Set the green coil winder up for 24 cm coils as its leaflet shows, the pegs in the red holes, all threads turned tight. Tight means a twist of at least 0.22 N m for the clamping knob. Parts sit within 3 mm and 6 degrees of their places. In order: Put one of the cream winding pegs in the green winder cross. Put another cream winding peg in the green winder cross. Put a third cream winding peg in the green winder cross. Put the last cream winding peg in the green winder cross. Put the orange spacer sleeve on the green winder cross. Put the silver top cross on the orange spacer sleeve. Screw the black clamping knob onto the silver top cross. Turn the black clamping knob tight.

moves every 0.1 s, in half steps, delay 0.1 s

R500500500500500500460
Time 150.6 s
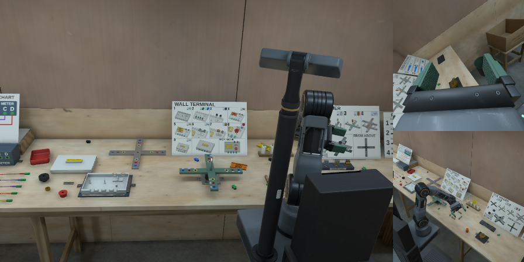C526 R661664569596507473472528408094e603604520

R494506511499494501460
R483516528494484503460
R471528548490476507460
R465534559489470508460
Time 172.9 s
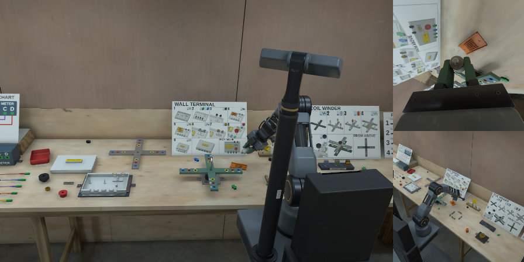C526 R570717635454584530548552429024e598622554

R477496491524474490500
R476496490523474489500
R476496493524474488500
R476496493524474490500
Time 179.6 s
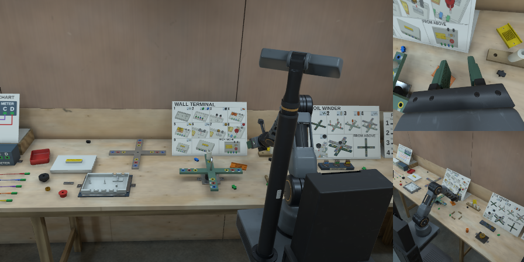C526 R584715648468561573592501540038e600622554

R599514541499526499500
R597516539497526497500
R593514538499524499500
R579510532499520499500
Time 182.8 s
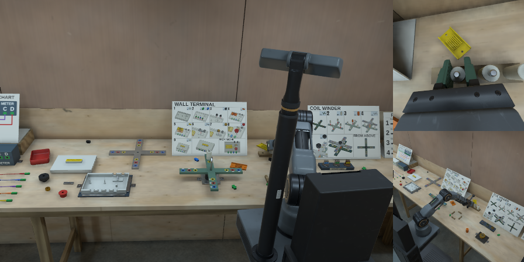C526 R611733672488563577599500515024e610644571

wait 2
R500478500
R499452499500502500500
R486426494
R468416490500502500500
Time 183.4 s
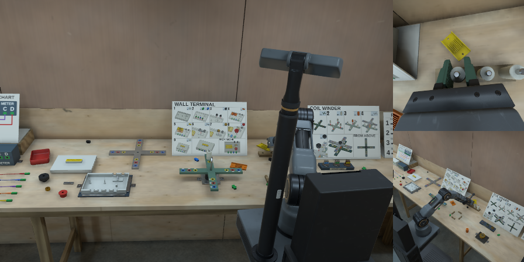C526 R610724671489563577599500514024e609638568

R441430482497500500500
R420452472494496500500
R404466468493494499500
R400474466493492499500
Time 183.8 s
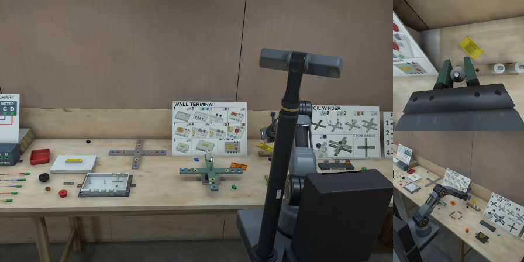C526 R597713667488565575599500515024e603630562

R399480465494492497500
R401482465496492499500
R403484461496492499500
R403488455497492497500
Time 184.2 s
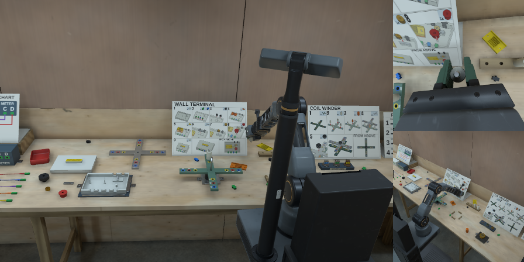C526 R573708658485568572598499522024e592623555

R403490452497492497500
R407496448499492499500
R412498444500490497500
R409498441503490497500
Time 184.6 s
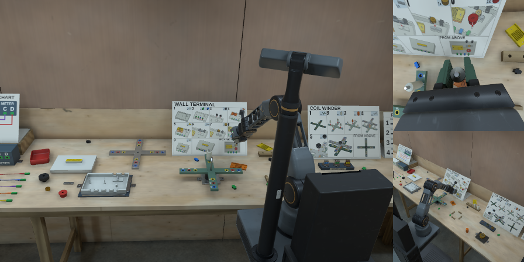C526 R554706648482569570596497527024e586620550

R412500438504490499500
R416502437504490501500
R419500434503488503500
R417500430503488503500
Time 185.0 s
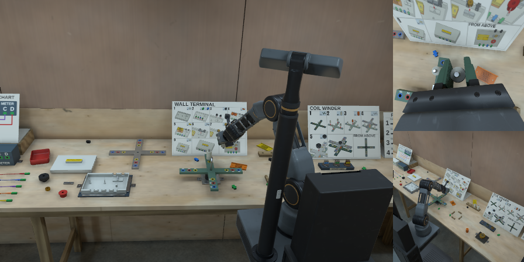C526 R533706632476567570593496535024e578617542

R422502428504488504500
R422506426504486504500
R426512424504484504500
R430520423501484504500
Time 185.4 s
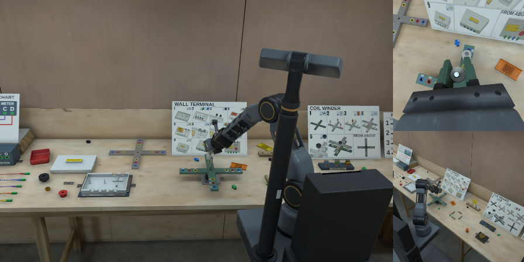C526 R518707618469564570590497543024e574616537

R437526424499484504500
R444530429499486504500
R460526444500488503500
R472520463500492503500
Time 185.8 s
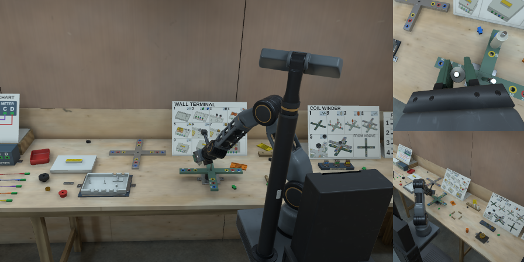C526 R505713601459563566584499554024e567617533

R487510481
R496502496
R500498500
hold
R500500500500498500500
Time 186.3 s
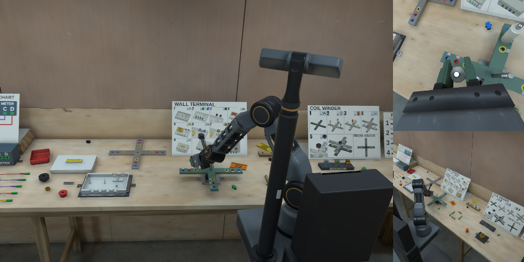C526 R503715599457563565584500555024e565617532

hold
hold
hold
R484508515
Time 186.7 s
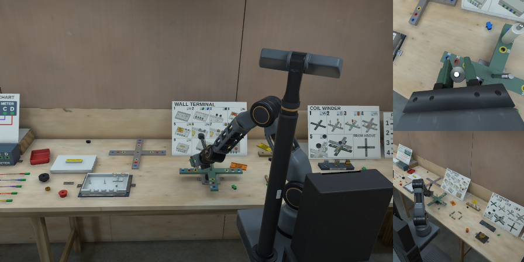C526 R503715599457563565583500556024e566617532

R466516531
R460520534
R469516525
R483512514
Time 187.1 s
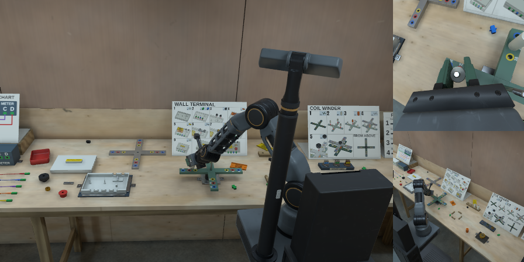C526 R496718604457563565583500555024e560623537

R494512506
R500514500
R501516499
R500518500
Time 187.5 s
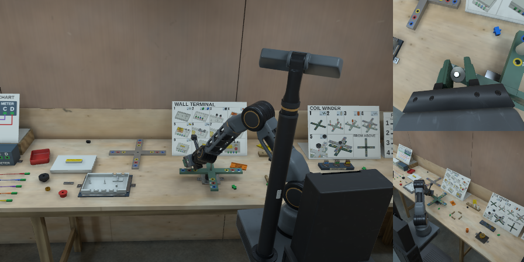C526 R495721606457563565583500556024e558625538

R500516500
R500510500
R500504500
hold
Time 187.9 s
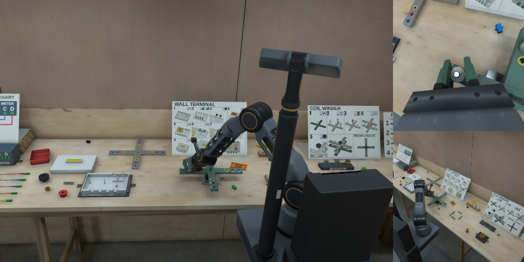C526 R495724606457563565583500556024e558626539

hold
R500504500500500500513
hold
hold
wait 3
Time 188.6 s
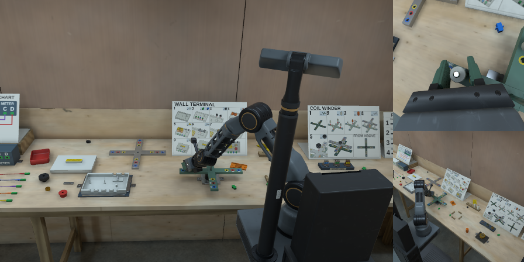C526 R494724606457563565583500556037e557627539

R506484492
R516458479500502500500
R533438468500506500500
R551430464500512500500
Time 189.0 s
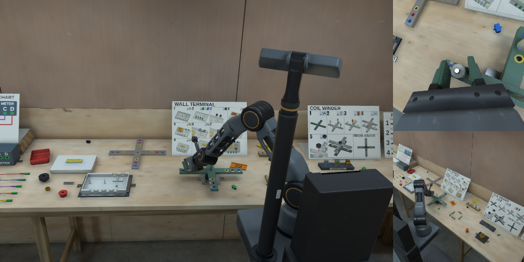C526 R497718603457563565584500555037e562620534

R574436470500518500500
R594448481500518500500
R605458495500518500500
R610468507501520499500
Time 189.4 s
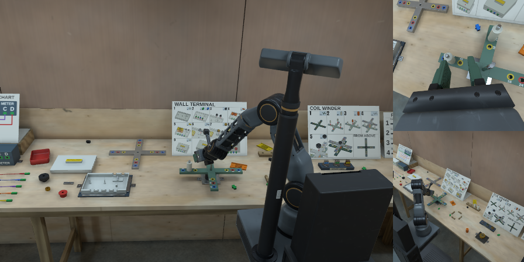C526 R514705597465562570590500544037e576610525

R610478521501520499500
R610486535500520500500
R608494545500520500500
R608500551501520499500
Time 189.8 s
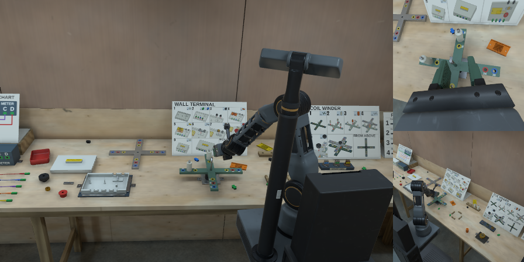C526 R534701601474562574594500533037e584606522

R605502553501520499500
R604500552503520500500
R605500553503520500500
R605504553500520500500
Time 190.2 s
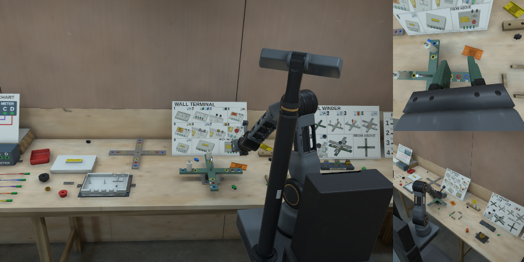C526 R560701614486561578598500517037e591606525

R604506558500520500500
R600510559501520499500
R600514562501520499500
R598520563503520500500
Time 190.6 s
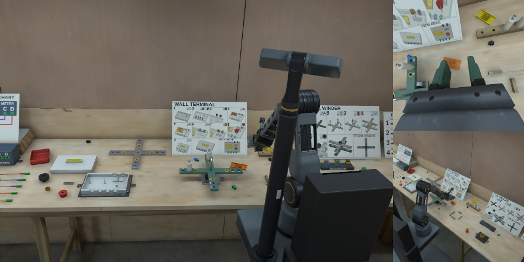C526 R581702627498561579600500503037e595609533

R594524565503520500500
R591528567501518499500
R587532569500518500500
R584536569501520501500
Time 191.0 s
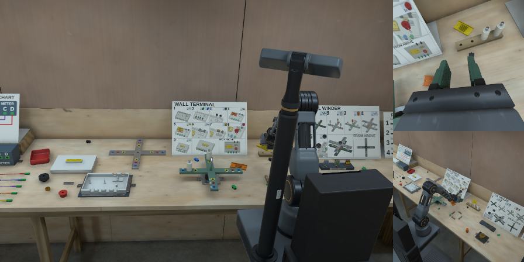C526 R601707641508560580599500490037e600615546

R580540570503520500500
R574542570501518499500
R562538560501516499500
R546530544500512500500
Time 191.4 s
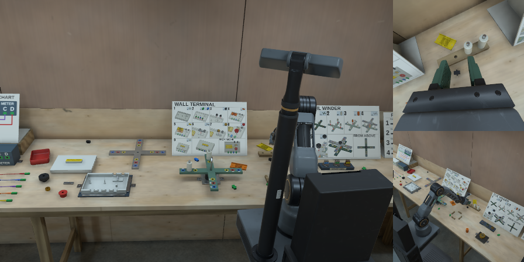C526 R616715654518559579597500478037e604624556

R525520526500508500500
R510508510
hold
R500500500
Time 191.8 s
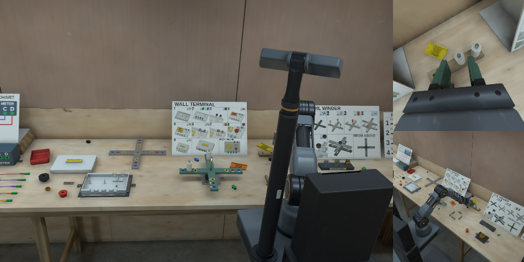C526 R622719661523559577596500472037e606630562

hold
hold
hold
hold
R506516514
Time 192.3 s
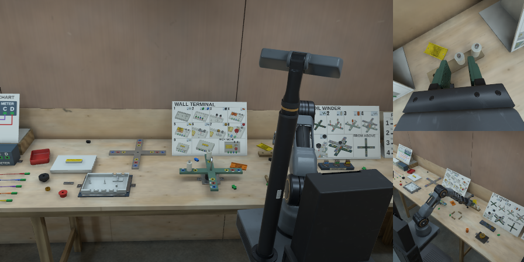C526 R622719661523559577596500472037e606630562

R510534530
R511540534
R510536530
R508530526
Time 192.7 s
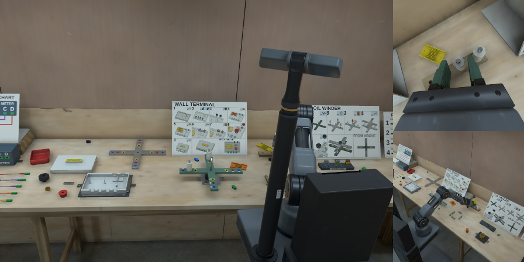C526 R624727667523559577596500472037e607638568

R508528526
R507526521
R505522517
R503512511
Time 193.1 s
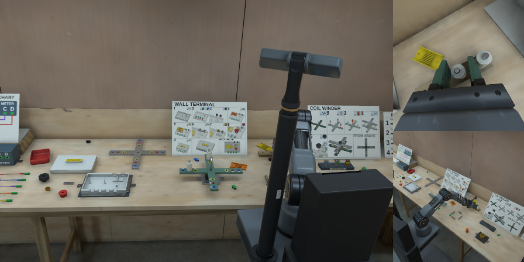C526 R626733672523559577596500472037e608645572

hold
hold
R500500500500500500476
R500500500
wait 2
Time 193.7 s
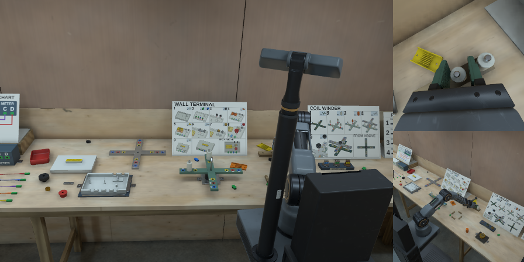C526 R626733673523559577596500472037e608645572

hold
hold
hold
hold
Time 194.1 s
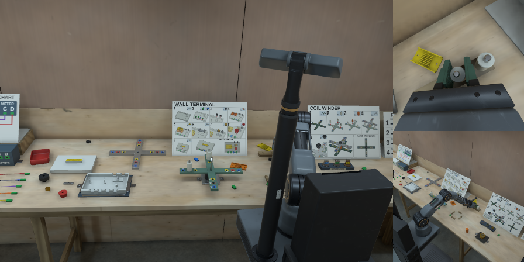C526 R626733673523559577596500472024e608645572

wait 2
R500476500
R497452497500498500500
R487428487500492500500
R475418474500490500500
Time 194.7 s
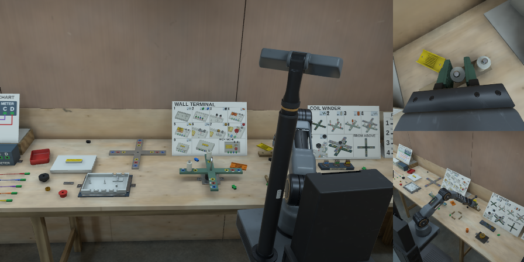C526 R625724672521559578597500474024e608639569

R454432456500488500500
R434456438500488500500
R426476430500488500500
R424484426500488500500
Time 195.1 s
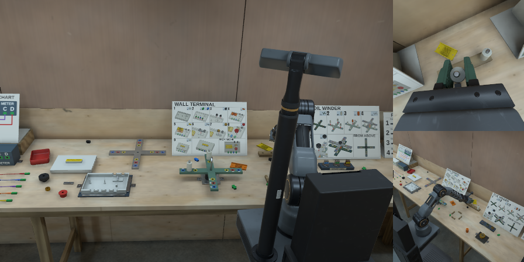C526 R612713659514559580598500482024e603625558

R423490424500488500500
R422492426500486500500
R422494426499486501500
R422496426499488501500
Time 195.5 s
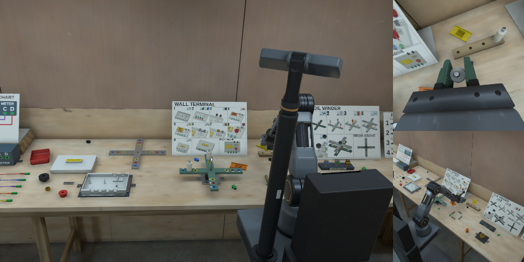C526 R596711643507559581600500492024e597617548

R420500424500488500500
R420502424500486500500
R423504424500486500500
R422508423500488500500
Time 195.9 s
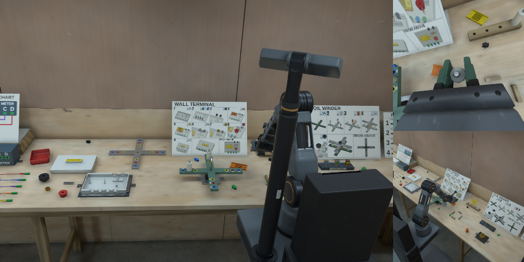C526 R581711628500559581600500500024e593613541

R422510426500488500500
R422512426499488501500
R426510427499488501500
R431510433500488500500
